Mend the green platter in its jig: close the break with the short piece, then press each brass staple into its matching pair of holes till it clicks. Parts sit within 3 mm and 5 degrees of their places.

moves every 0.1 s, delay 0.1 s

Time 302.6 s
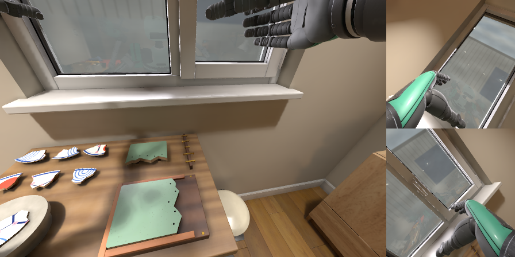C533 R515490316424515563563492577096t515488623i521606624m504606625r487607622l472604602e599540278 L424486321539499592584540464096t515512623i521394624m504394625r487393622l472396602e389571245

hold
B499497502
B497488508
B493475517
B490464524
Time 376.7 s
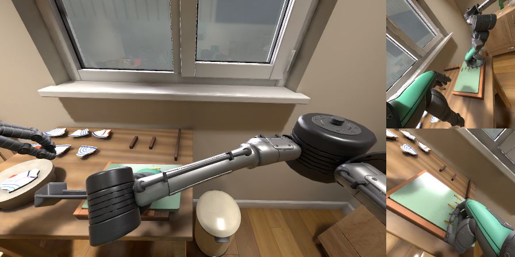C533 R470587297495600500502500600001t517535606i519555607m507545563r490543556l478542551e555537294 L414554293521597516424526441094t515508624i521399626m504399626r487398622l472398604e376565209

Ri499508501m500500506r500498506l500499504
Ri499506501m500500506r500499504l501497504
Rm500500505r500500503l501498505
R500498502i499503501m500499505r500500502
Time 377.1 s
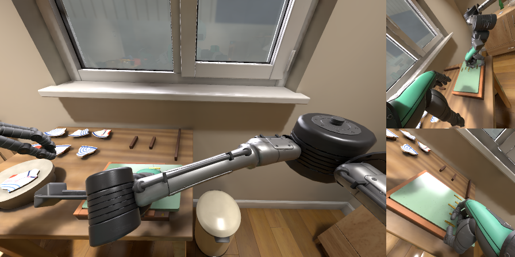C533 R470587297495600500502500600007t517532606i518563607m507545569r490540561l478540555e555537294 L414554293521597516424526441094t515508624i521399626m504399626r487398622l472398604e377565209

R500496504501500500500i499502502m500500502r500500502
R499495507507501500500m500500502r500500502l500500502
R498494509514501500500i500500501r500500502
R498499505511500500500i500497499r500500502
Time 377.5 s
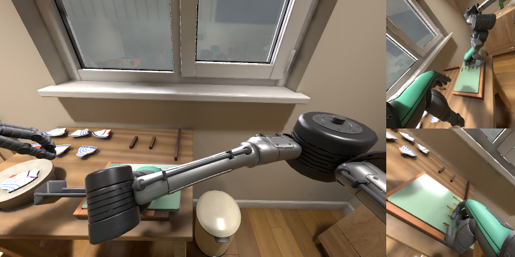C533 R470586299495600504503496600008t517532606i517566608m507544573r490540564l479539559e554536294 L414554293521597516424526441094t515508624i521399626m504399626r487398622l472398604e376565209

R498503501
R500506500r500500501
R500507500i500499500
R501508500
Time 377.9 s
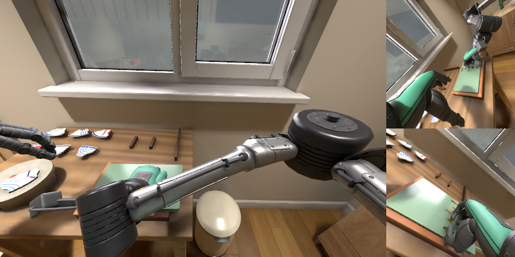C533 R470586301495599514503486599007t517532605i518563608m507544574r490540566l478539560e553535294 L414554293521597516424526441094t515508624i521399626m504399626r487398622l472398604e376565209

R501508501t501499502
R501508501t501498503
hold
Rt501497504
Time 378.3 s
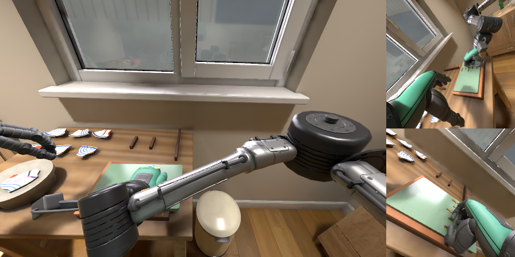C533 R470587301495599514503486599005t517533603i518563608m507544574r490540566l478539560e553536294 L414554293521597516424526441094t515508624i521399626m504399626r487398622l472398604e376565209

Rt501496505
hold
Rt501496506i500499500
R500506502t502492506i500503500
R501501502t501485506i499509500
R502494503t501477505i498514500e502494500
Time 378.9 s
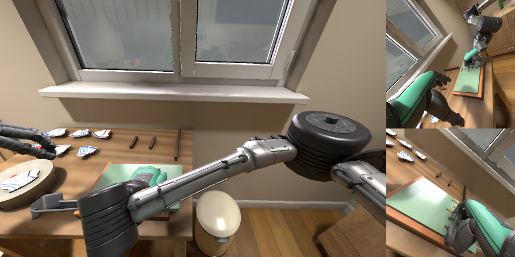C533 R470587301495599514503486599006t517533605i518563608m507544574r490540566l478539560e553536295 L414554293521597516424526441094t515508624i521399626m504399626r487398622l472398604e376565209

R508485507501500501500t498474505i498514503e512489500
R516476513502500502500t498481502
R526475522502500504500t498498500
R534480530502500505500t499506499
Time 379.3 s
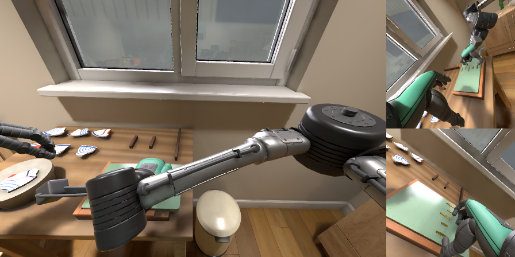C533 R473581304494599515503485599040t516506611i516579610m507544574r490540566l478539560e558532294 L414554293521597516424526441094t515508624i521399626m504399626r487398622l472398604e377565209

R537483534502500505500e552496489
R537482534502500505500t500504499e550495485
R537482533502500505500e546498482
R537482533502500505500e544499479
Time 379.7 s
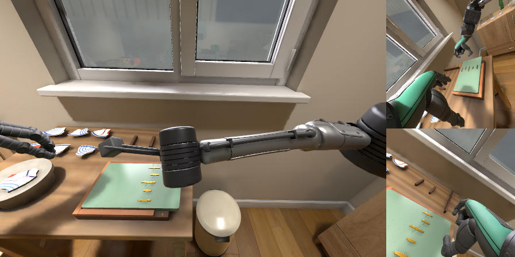C534 R488572318487598517504483598035t515512610i515580611m507544574r490540566l478539560e579530289 L414553293521597516424526441094t515508624i521399626m504399626r487398622l472398604e376565208

R537483533502500505500e539500478
R535483532503500505500e534500478
R530487527502500504500
R523489521502501503500
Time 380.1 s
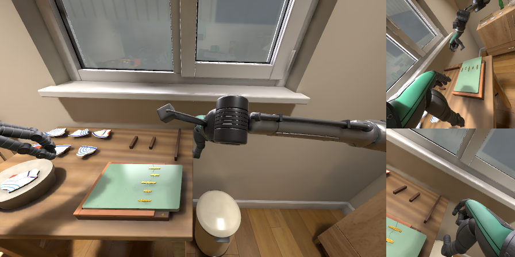C533 R504565332479596521505480598034t515513609i515580611m507544574r490540566l478539560e596530280 L414554293521597516424526441094t515508624i521399626m504399626r487398622l472398604e376565209

R514493513501501502500
R507496507501500501500
R503498503
hold
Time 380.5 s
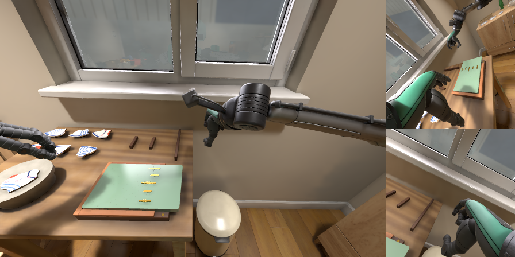C533 R511562339476595522506479597034t515513609i515580611m507544574r490540566l478539560e602531276 L414554293521597516424526441094t515508624i521399626m504399626r487398622l472398604e377565209

hold
R500500499
hold
hold
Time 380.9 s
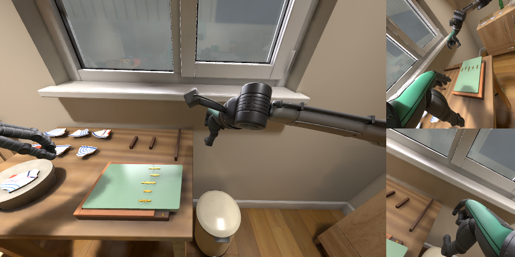C533 R511561339476595523506478597034t515513609i515580611m507544574r490540566l478539560e602531276 L414554293521597516424526441094t515508624i521399626m504399626r487398622l472398604e377565209

hold
hold
hold
hold
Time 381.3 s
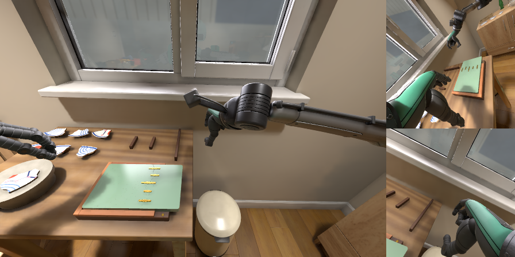C533 R511561339476595523506478597034t515513609i515580611m507544574r490540566l478539560e602531276 L414554293521597516424526441094t515508624i521399626m504399626r487398622l472398604e377565209

done
